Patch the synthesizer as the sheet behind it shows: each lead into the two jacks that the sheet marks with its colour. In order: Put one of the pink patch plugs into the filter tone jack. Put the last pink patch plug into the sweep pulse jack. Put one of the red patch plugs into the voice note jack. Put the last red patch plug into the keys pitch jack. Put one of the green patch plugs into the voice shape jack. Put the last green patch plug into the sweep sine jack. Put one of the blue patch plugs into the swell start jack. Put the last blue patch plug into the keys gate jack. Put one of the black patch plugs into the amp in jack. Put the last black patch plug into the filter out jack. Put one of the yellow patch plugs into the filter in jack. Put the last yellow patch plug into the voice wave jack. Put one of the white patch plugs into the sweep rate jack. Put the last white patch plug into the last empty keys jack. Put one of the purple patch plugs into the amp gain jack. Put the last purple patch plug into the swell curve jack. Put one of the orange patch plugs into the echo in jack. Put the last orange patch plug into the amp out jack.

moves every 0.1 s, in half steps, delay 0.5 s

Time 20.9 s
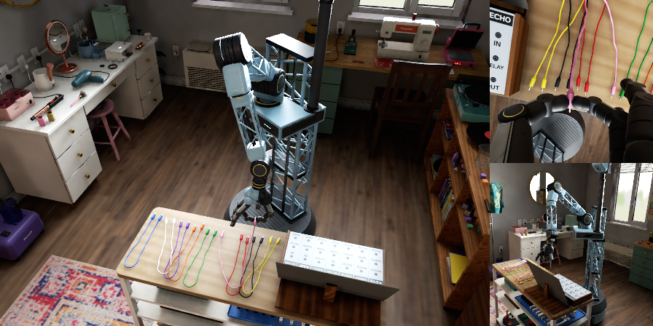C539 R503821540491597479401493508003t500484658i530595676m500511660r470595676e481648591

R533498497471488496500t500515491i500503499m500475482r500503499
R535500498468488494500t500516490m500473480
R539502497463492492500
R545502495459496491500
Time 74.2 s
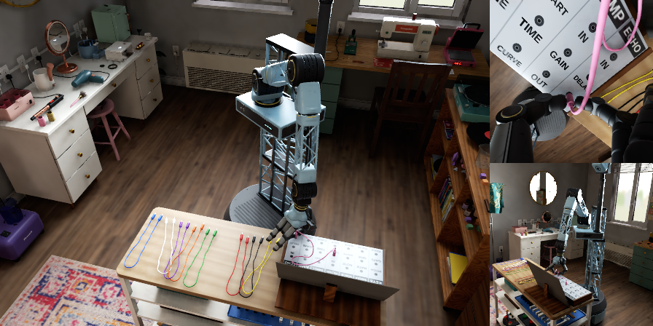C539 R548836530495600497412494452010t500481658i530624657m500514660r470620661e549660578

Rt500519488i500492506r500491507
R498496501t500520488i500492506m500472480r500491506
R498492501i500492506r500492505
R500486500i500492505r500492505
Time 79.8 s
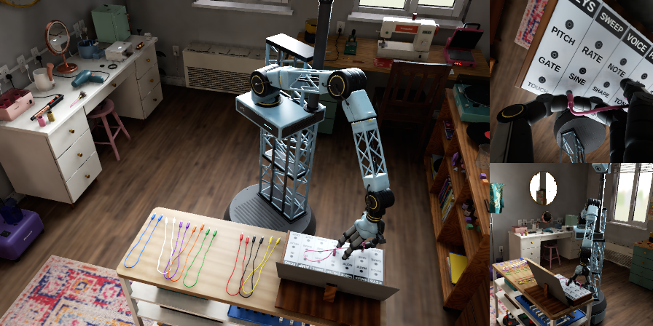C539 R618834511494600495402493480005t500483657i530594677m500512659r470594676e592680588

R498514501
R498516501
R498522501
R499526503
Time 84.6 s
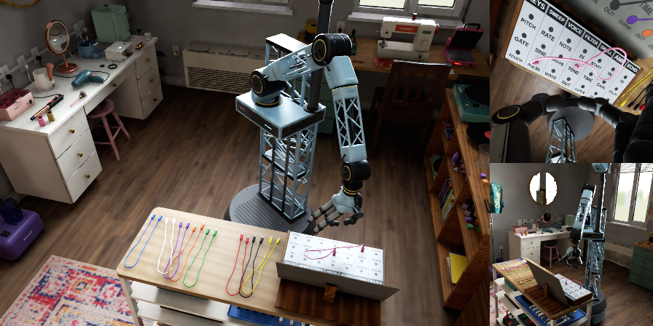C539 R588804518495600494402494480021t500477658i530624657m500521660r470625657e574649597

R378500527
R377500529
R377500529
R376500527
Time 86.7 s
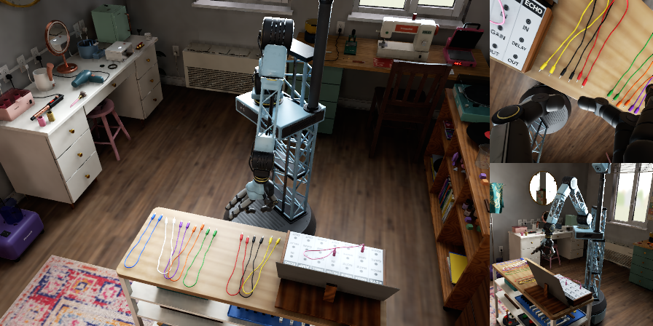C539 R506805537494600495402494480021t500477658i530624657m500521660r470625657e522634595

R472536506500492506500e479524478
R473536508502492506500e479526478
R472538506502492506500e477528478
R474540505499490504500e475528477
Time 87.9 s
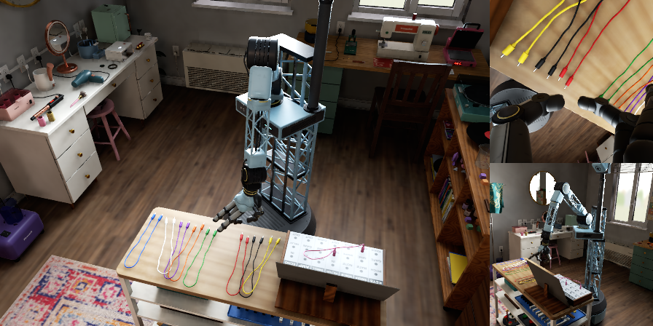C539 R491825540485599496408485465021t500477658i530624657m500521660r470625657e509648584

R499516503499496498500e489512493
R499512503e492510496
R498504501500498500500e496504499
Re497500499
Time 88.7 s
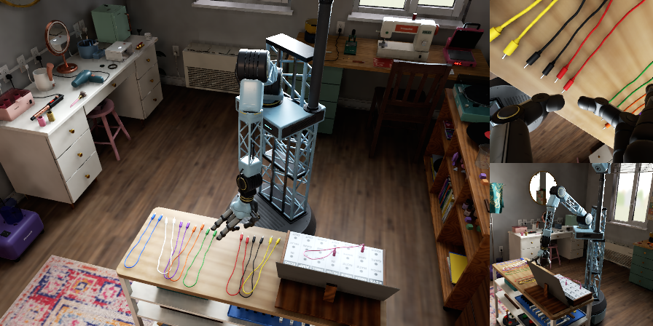C539 R488837542487599494411486457021t500477658i530624657m500521660r470625657e501657579

R500518500
R498534501502502495500
R500548500504502492500
R498550501504502492500
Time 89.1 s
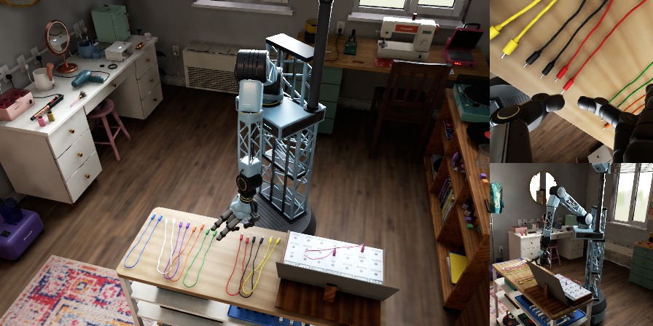C539 R488837542487599494411486456021t500477658i530624657m500521660r470625657e501657579

R500544500502500493500
R500532500
R498524501
R500516500
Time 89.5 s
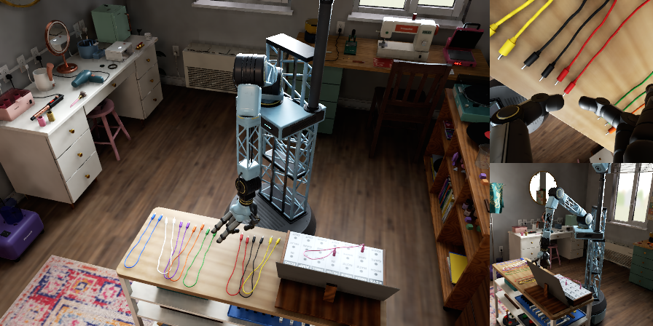C539 R488843542491599496410490457023t500476658i530624657m500522660r470625657e496663576

R500508500
hold
Rt500502500m500499500
Rt500505500m500495500
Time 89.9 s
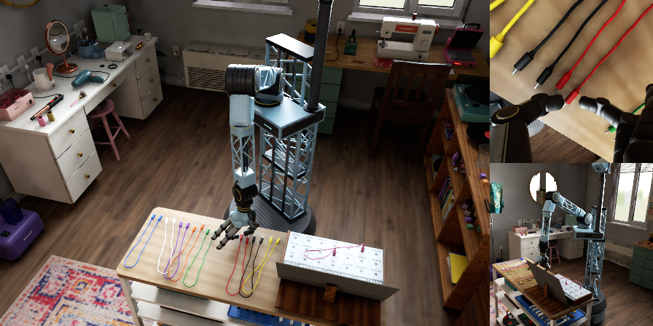C539 R488851542494600497410493457023t500476658i530624657m500522660r470625657e491669574

hold
Rt500504501m500495500
Rt500503501m500495500
Rm500495500
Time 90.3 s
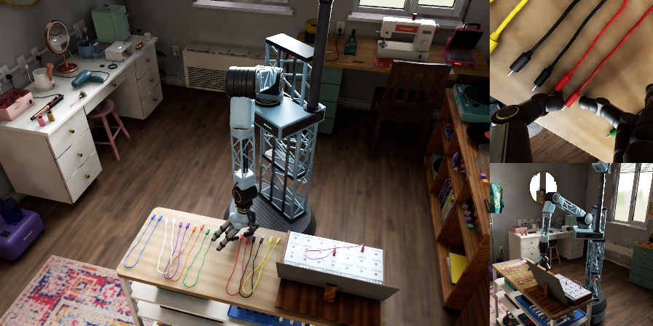C539 R488852542494600497410493457023t500476657i530624657m500522660r470625657e492671573

R500502500t500499500m500501500
Rt500501499i500498502m500496498r500498502
Rt500504497i500494505m500492495r500493506
Rt500506496i500493506m500487493r500493506
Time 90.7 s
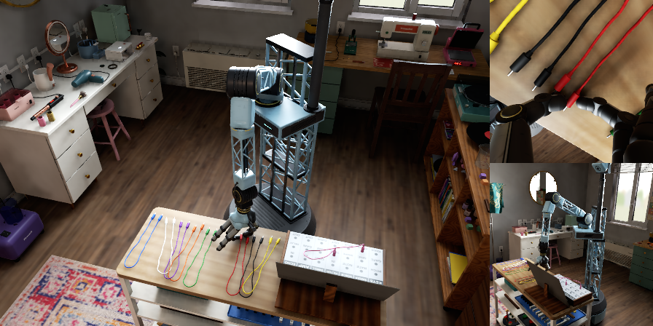C539 R488852542494600496410493457014t500481658i530624657m500517660r470625657e492671573

R500498500i500492506m500490495r500492506
R500490500t500507497i500492506m500491496r500492506
R500480500i500492506m500491496r500492506
R500462500t500507497i500492505r500492505
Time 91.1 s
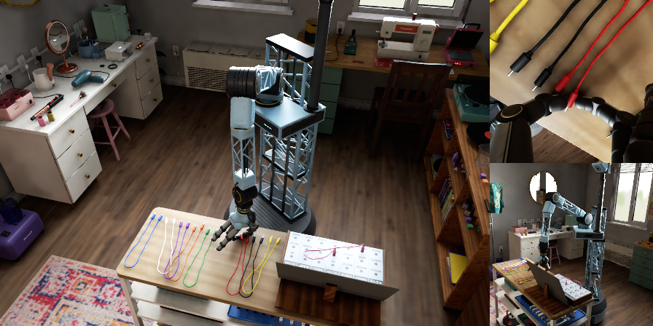C539 R488852542494600497410493457010t500482657i530624658m500515659r470624658e492671573

R500448500t500507497i500492505m500489495r500492505e471458532
R498454501t500507497i500492505r500492505e470464530
R497472503i500492505m500488494r500492505e481478519
R500488500t500508497i500492504r500492504e493492509
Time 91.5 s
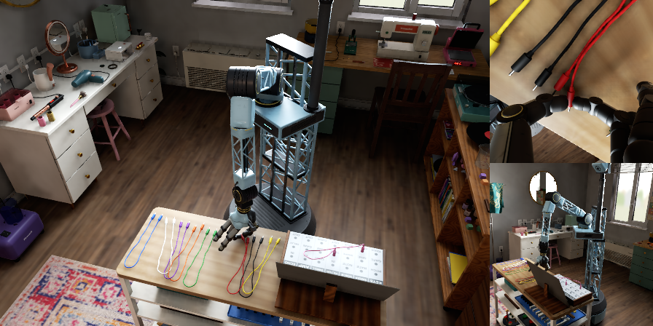C539 R488851542494600496410493457005t500483656i530614665m500512658r470614666e492670573

Ri500493503r500495502e495498504
hold
Ri500497502r500496501
R500498500t500509495i500499501m500485491r500498501
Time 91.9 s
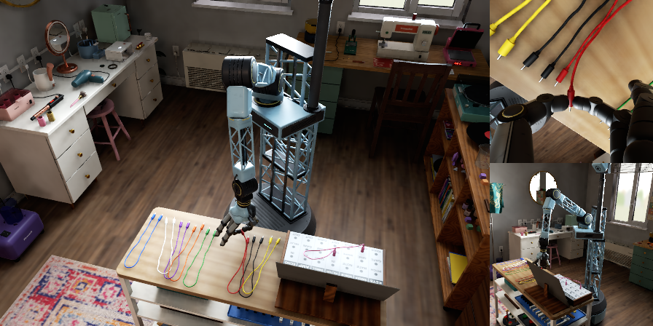C539 R488842542494600496410493457004t500484657i530603672m500512659r470603673e488662579

R501492496t500514491i500501500m500477484r500501500
R497482486t500516490i500500499m500475482r500501500
R494456466t500517490i500499500m500474482r500499500
R491432446r500498501
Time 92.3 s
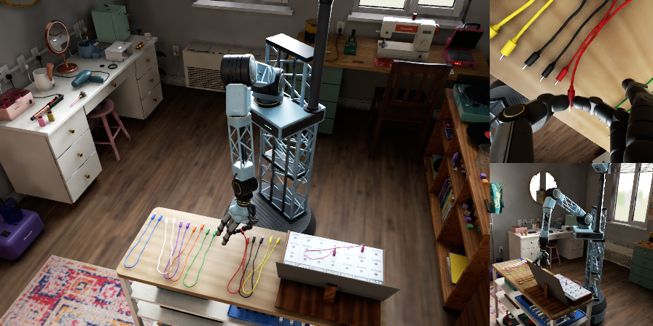C539 R488841542494600496410493457004t500485657i530597675m500512660r470598675e488662579

R489414434m500473482
R487408428m500473481
R488404424
R488404424e470480530
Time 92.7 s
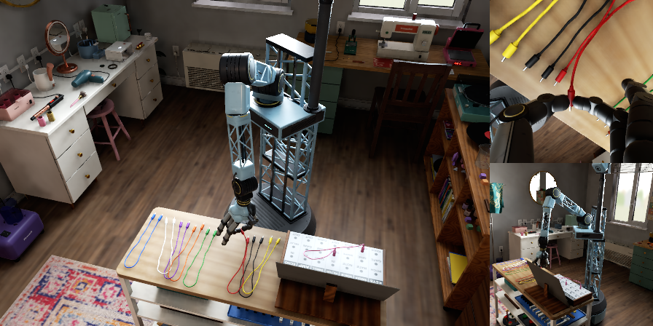C539 R488838540494600497410493457004t500485657i530596676m500512660r470597675e486661580

R488404424
R486406426501500497500
R488404426
R488404424501500497500
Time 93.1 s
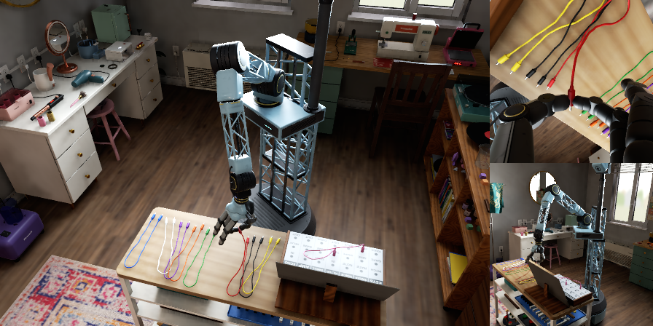C539 R485820525494600496410493457003t500485658i530595676m500512660r470595676e478654588

R488404424e496502499
R488406426e497506497
R487404434
R490400448501500497500
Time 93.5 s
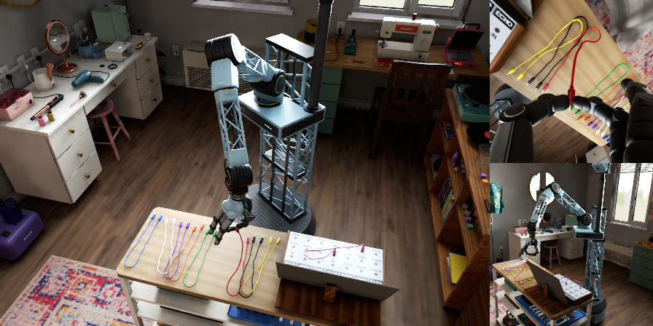C539 R483799509495600497410494457003t500485658i530595676m500512660r470595676e474650593

R495392474
R496386499
R496380518499500498500e505452543
R496380525e502452546
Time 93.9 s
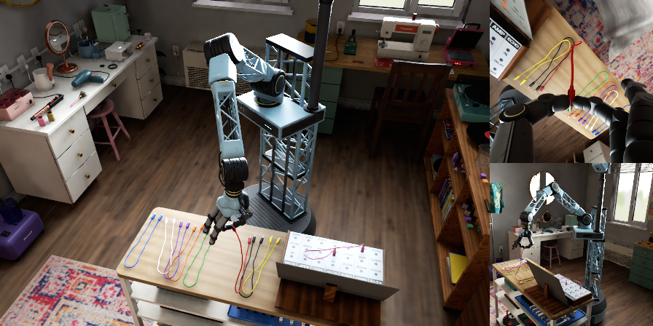C539 R480779493496600498410495457003t500485658i530595676m500512660r470595676e473650594

R494382525e507454544
R498380524504500499500e512458540
R499380526e512462538
R496382525503500497500
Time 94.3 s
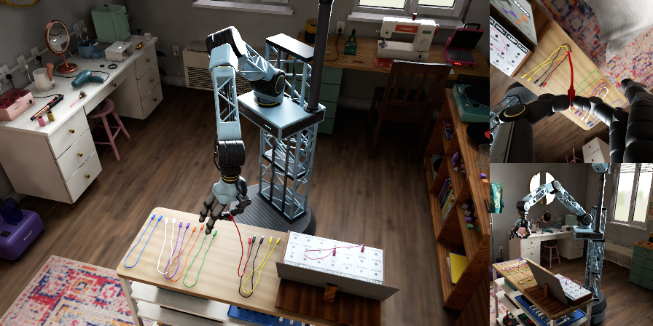C539 R479752490497600498410497457003t500485658i530595676m500512660r470595676e475642600

R496382525
R496382525
R498390524
R499402520501500497500
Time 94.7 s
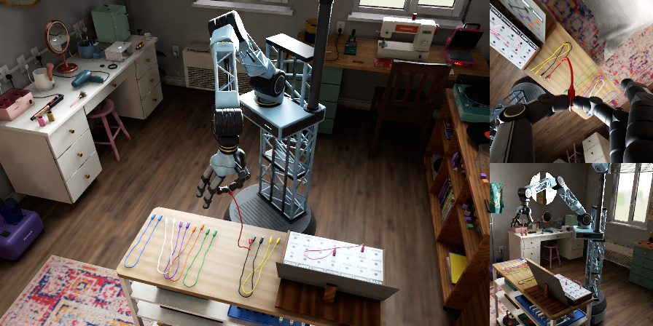C539 R478726495498600499410498457003t500485658i530595676m500512660r470595676e477633609

R498434513
R498466507
R499488503
hold
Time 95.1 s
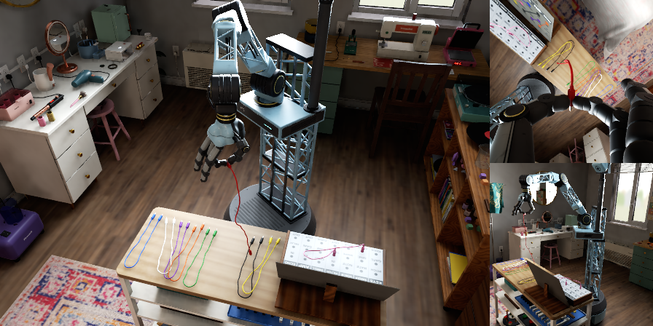C539 R478701500499600499410499457003t500485658i530595676m500512660r470595676e481626617

hold
hold
hold
hold
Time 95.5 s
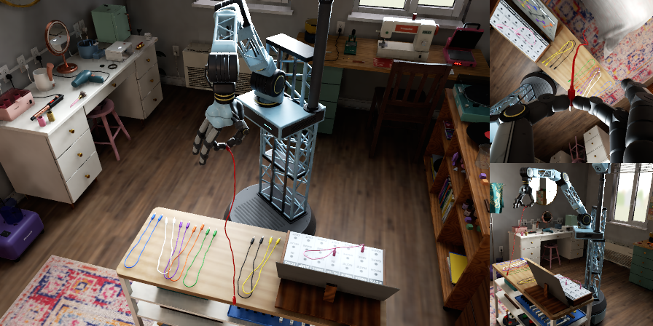C539 R478691502500600499410500457003t500486658i530595676m500512660r470595676e482624619

hold
hold
hold
hold
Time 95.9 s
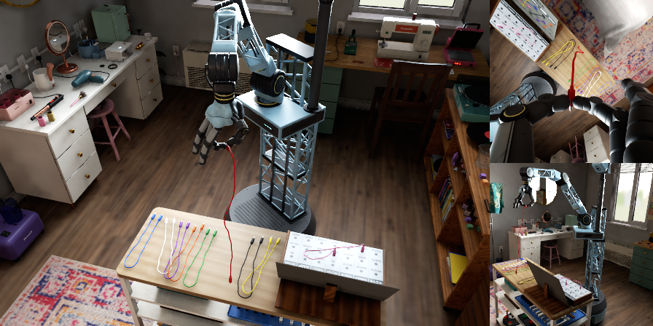C539 R478691502500600499410500457003t500485658i530595676m500512660r470595676e482624618

hold
hold
hold
hold
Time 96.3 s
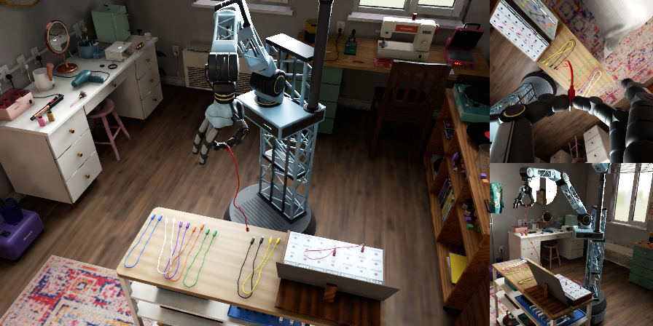C539 R478691502500600499410500457003t500485658i530595676m500512660r470595676e482624618

hold
hold
hold
hold
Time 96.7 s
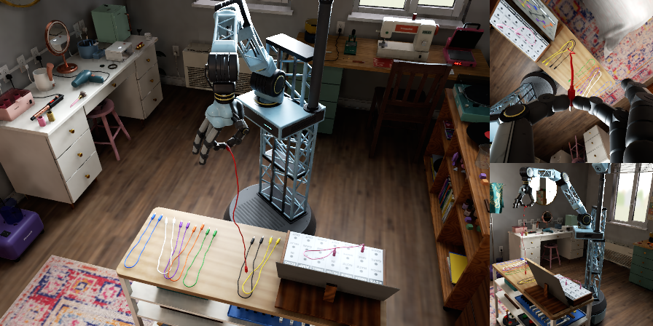C539 R477691502500600499410500457003t500485658i530595676m500512660r470595676e482624618

hold
hold
hold
hold
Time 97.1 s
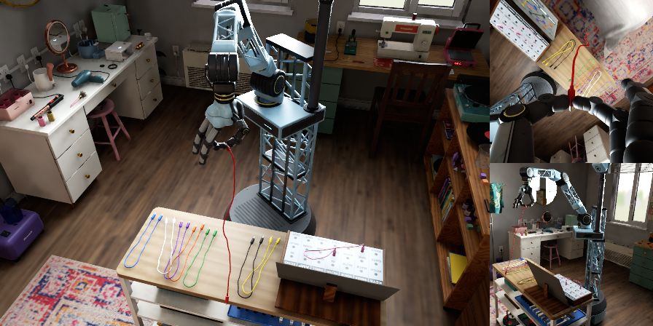C539 R477691502500600499410500457003t500486658i530595676m500512660r470595676e482624618

hold
hold
hold
hold
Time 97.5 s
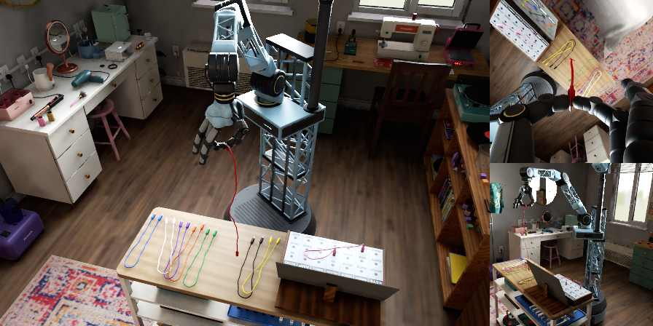C539 R477691502500600499410500457003t500485658i530595676m500512660r470595676e482624618

hold
hold
hold
hold
